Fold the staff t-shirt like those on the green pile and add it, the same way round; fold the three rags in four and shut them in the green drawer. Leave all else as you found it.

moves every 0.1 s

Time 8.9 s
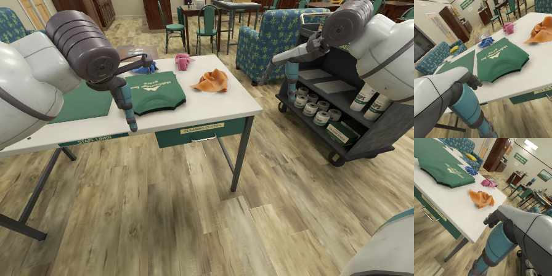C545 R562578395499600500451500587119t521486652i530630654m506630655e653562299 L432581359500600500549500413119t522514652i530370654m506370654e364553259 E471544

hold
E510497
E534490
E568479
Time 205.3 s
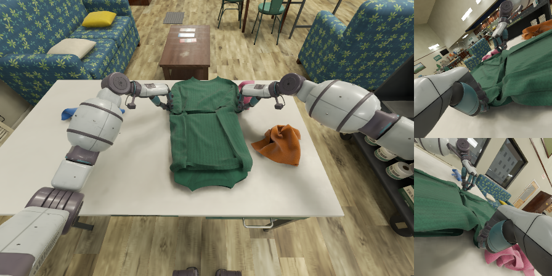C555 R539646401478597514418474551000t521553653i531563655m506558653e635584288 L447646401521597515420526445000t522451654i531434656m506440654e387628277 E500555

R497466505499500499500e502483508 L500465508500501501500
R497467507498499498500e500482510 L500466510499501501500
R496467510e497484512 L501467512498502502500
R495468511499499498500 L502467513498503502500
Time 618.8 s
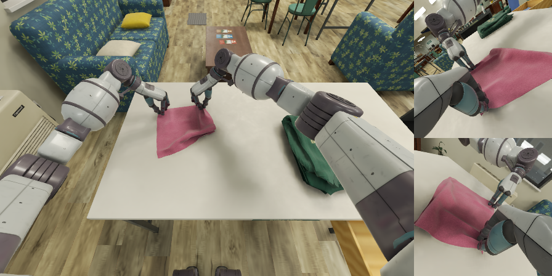C555 R487653409498600500401498483000t521547654i531564655m506561655e576586327 L437654399502600501401502483000t521452654i530438655m506437656e379610292 E500555

Lt502483494i499512496m501507496
Lt502481493i499512495m501508496
L500505501
R499501499 L500502500
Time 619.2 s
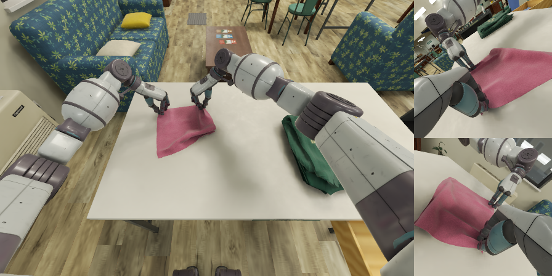C555 R487653409498600500401498483000t521547654i531564655m506561655e576586326 L437654399502600501401502483000t521452654i530440654m506438655e379610292 E500555

R499497499 L500498499
R500490499 L500491499
R501484498 L500484498
R500483497 L500481497
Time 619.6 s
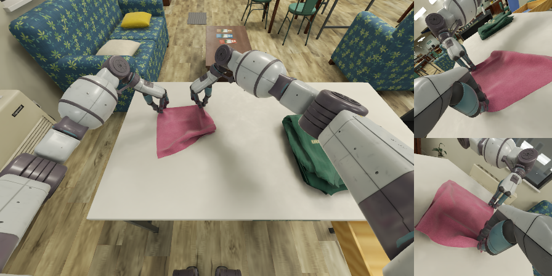C555 R487648408498600500401498483000t522547654i531564655m506561655e578585326 L437649397502600501401502483000t521452654i530440654m506438655e378609292 E500555

R500485497 L500484497
R500488499 L500488498
R500492500 L500492499
R500497499 L500496500
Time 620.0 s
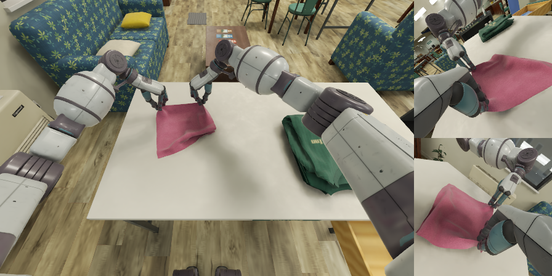C555 R487643408498600500401498483000t522547654i531564655m506561655e580583326 L437644397502600500401502483000t521452654i530440654m506438655e377608292 E500555

R500499499 L500498500
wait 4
R500501500
L500501500
R500501500
hold
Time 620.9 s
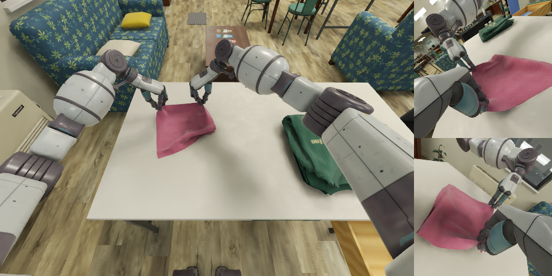C555 R487643408497600500401497483000t522547654i531564655m506561655e580583326 L437644397502600500401502483000t521452654i530440654m506438655e377608292 E500555

hold
R501492496 L501492497
R502482493e512491500 L502481494500501500500
R504471490500502500500 L504469492500502500500
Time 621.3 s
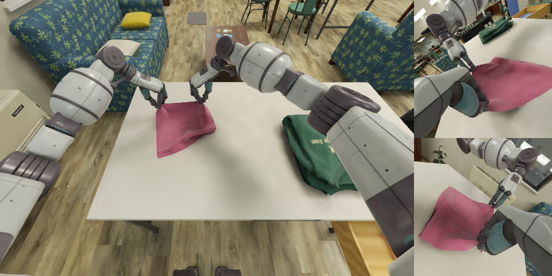C555 R488638405498600500401498484000t522547654i531564655m506561655e582581326 L438639395502600501401502484000t521452654i530440654m506438655e376607292 E500555

R506465487 L506463491
R508462488499502500500 L507461493500502500500
R509461490499503500500e520483498 L508461495499503500500
R509462492499503500500e520482498 L509461498499503500500
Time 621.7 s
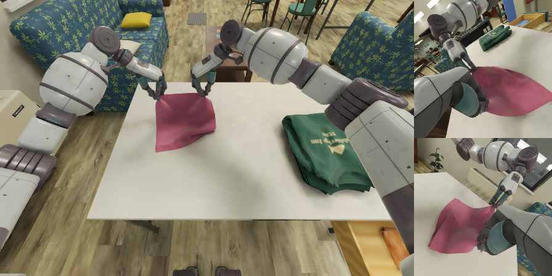C555 R491624401498600500401498487000t522547654i531564655m506561655e591576325 L440624393502600500401502487000t521452654i530440654m506438655e374602295 E500555

R511461494500504500500e519482498 L510461501500504500500
R513463494500504500500e518484497 L512462502500505500500
R515461495500505500500e518483496 L515461504499505500500
R518463496499505500500e518484496 L517464505499504500500
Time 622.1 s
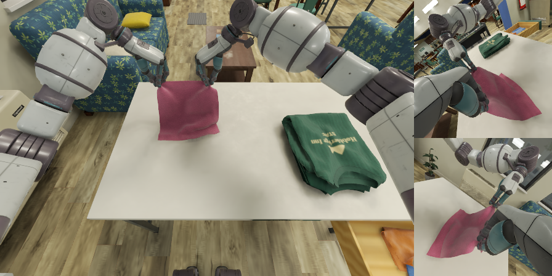C555 R497606398498600500400498494000t522547654i531564655m506561655e600568324 L446605394502600500400502494000t521452654i530440654m506438655e377596302 E500555

R519464498499505500500e517484496 L518465507500504500500
R520466501499504500500e515484496 L520466508500505500500
R520467504500504500500e513484496 L521466510500504500500
R521472507500503500500e510486497 L520472512500503500500
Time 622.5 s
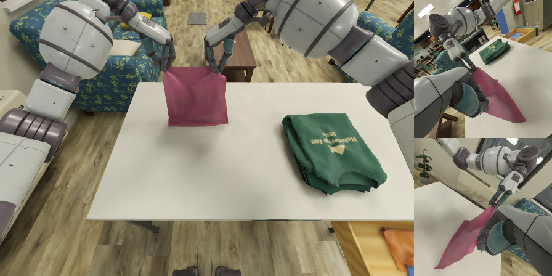C555 R506591399498600500400498501000t522547654i531564655m506561655e606561322 L455591397502600500400502500000t521452654i530440654m506439655e385588312 E500555

R519478507499503500500e507489498 L519478512500503500500
R515484507e505491499 L515484511
R510489506500501500500 L510489508500501500500
R504495503 L505495504
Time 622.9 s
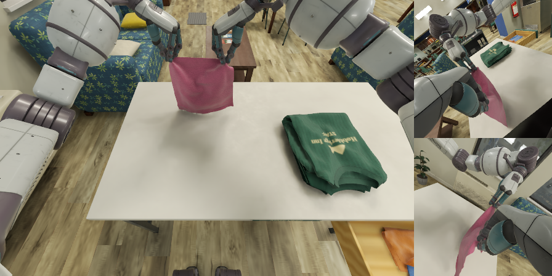C555 R512584401498600500400498503000t522547654i531564655m506561655e609557321 L461584401502600499400502503000t521452654i530440654m506439655e391582318 E500555

hold
hold
hold
hold
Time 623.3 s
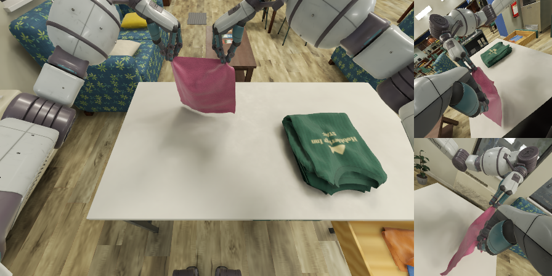C555 R512584401498600500400498503000t522547654i531564655m506561655e609557321 L461584401502600500400503503000t521452654i530440654m506439655e392582319 E500555

hold
hold
hold
hold
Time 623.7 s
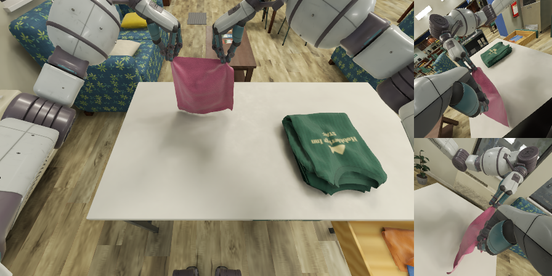C555 R512584401498600500400498503000t522547654i531564655m506561655e609556321 L461584401502600500400503503000t521452654i530440654m506439655e392582319 E500555

hold
hold
hold
hold
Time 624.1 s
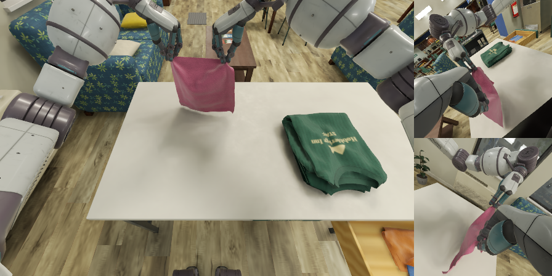C555 R512584401498600500400498503000t522547654i531564655m506561655e609556321 L461584401502600500400503503000t521452654i530440654m506439655e392582319 E500555

hold
hold
hold
hold
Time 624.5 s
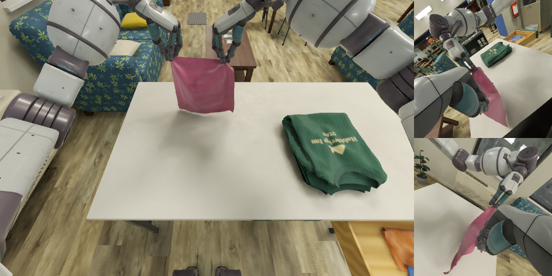C555 R512584401498600500400498503000t522547654i531564655m506561655e609557321 L461584401503600500400503503000t521452654i530440654m506439655e392582319 E500555

hold
hold
hold
hold
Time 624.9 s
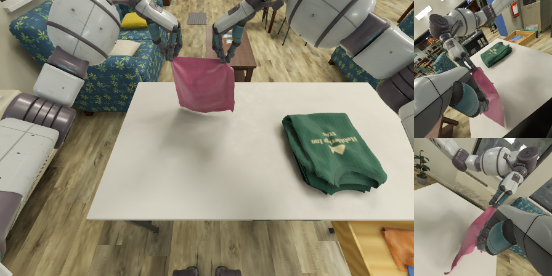C555 R512584401498600500400498503000t522547654i531564655m506561655e609557321 L461584401502600500400503503000t521452654i530440654m506439655e392582319 E500555

hold
hold
hold
hold
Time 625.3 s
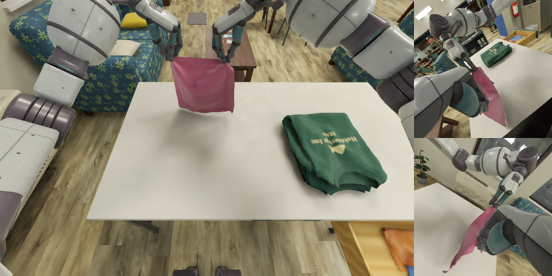C555 R512584401498600500400498503000t522547654i531564655m506561655e609557321 L461584401502600500400503503000t521452654i530440654m506439655e392582319 E500555

hold
hold
hold
hold
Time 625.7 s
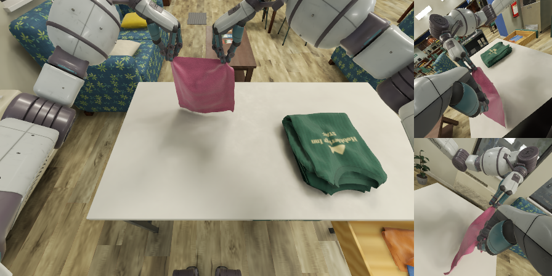C555 R512584401498600500400498503000t522547654i531564655m506561655e609557321 L461584401502600500400503503000t521452654i530440654m506439655e392582319 E500555

hold
hold
hold
hold
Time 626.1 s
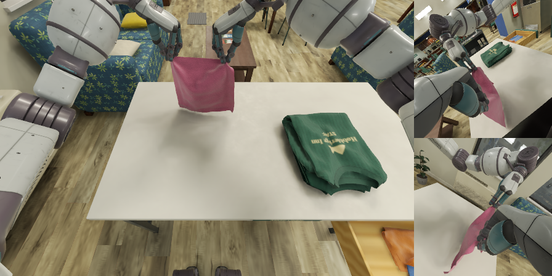C555 R512584401498600500400498503000t522547654i531564655m506561655e609557321 L461584401502600500400503503000t521452654i530440654m506439655e392582319 E500555

hold
hold
hold
hold
R500505497 L500501497
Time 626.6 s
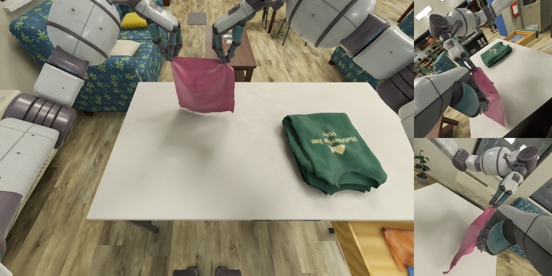C555 R512584401498600500400498503000t522547654i531564655m506561655e609557321 L461584401502600500400503503000t521452654i530440654m506439655e392582319 E500555

R500511494500501500500 L500502494
R501517489 L500504490500501500500
R501520485 L500505486
R501520482 L500510482
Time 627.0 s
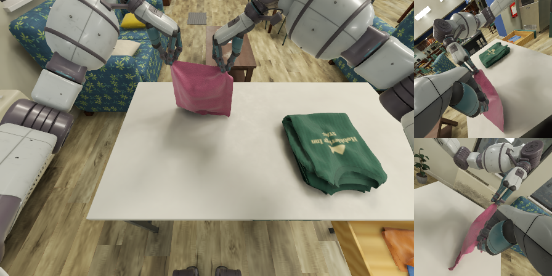C555 R512592396498600500400498504000t522547654i531564655m506561655e612560318 L461586396502600500400502504000t521452654i530440654m506439655e389584317 E500555

R499516480500500501500 L500513480
R500514479 L500515479500500500500
R500513479e513505489 L500516479
R500514478 L500516478
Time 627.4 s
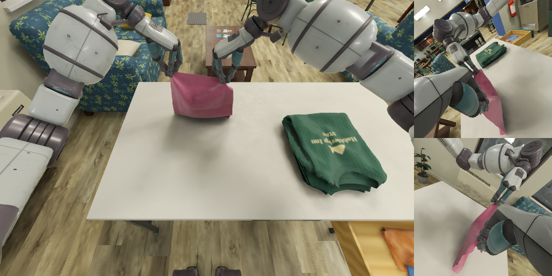C555 R512598388498600500400498504000t522547654i531564655m506561655e618565313 L461593388502600500400502504000t521452654i530440654m506439655e385591310 E500555

R500514478 L500515478
R500515478 L500516478
R500514479 L500516478
R499514479 L500515478
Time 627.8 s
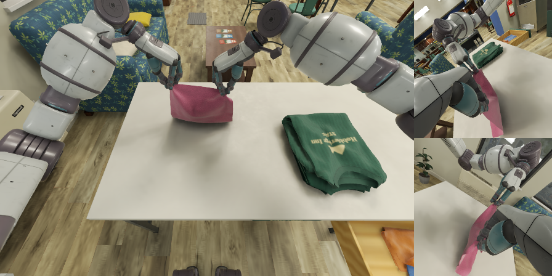C555 R511604378498600500400498504000t522547654i531564655m506561655e623568309 L461600378502600500400502504000t521452654i530440654m506439655e380597303 E500555

R500515478 L499515478
R500514478e511504489 L500515478
R500514478e511503489 L500515478e487508483
R500515478e510504489 L500515478
